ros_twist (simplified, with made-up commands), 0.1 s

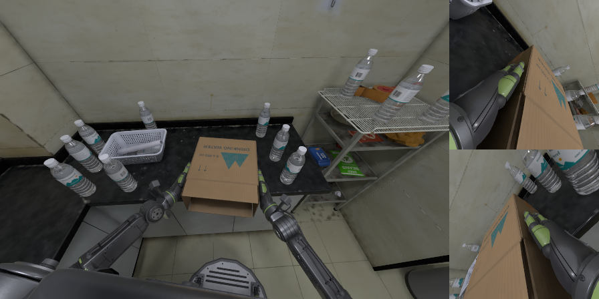R 443 -28 875, 37 92 -9, 89 -39 -24, 30, tips 55 104 74, 27 144 96, 4 155 100, -17 146 97, -40 123 85. L 444 150 880, 40 -91 -10, -88 -41 24, 31, tips 55 -104 74, 27 -144 96, 4 -155 100, -17 -146 96, -40 -123 85. Base. Head 7 47. Camera 100 11 1435, 68 8 -73, 12 -99 0

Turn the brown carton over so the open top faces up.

right_twist: {linear: {x: 0.004, y: 0.022, z: -0.003}, angular: {x: 0.00, y: 0.00, z: 0.00}}
right_gripper: {position: 0.029}
right_thumb: {thumb_x: 0.000, thumb_y: 0.000, thumb_z: 0.000}
right_index: {index_x: 0.000, index_y: 0.000, index_z: 0.000}
right_middle: {middle_x: 0.000, middle_y: 0.000, middle_z: 0.000}
right_ring: {ring_x: -0.009, ring_y: 0.001, ring_z: -0.003}
right_little: {little_x: 0.000, little_y: 0.000, little_z: 0.000}
left_twist: {linear: {x: 0.000, y: -0.015, z: 0.000}, angular: {x: 0.00, y: 0.00, z: 0.00}}
left_gripper: {position: 0.029}
left_thumb: {thumb_x: 0.000, thumb_y: 0.000, thumb_z: 0.000}
left_index: {index_x: 0.001, index_y: -0.001, index_z: -0.014}
left_middle: {middle_x: 0.000, middle_y: 0.000, middle_z: 0.000}
left_ring: {ring_x: 0.000, ring_y: 0.000, ring_z: 0.000}
left_little: {little_x: 0.000, little_y: 0.000, little_z: 0.000}
cmd_vel: {linear: {x: 0.000, y: 0.000}, angular: {z: 0.00}}
head: {pan: 0.00, tilt: 0.00}
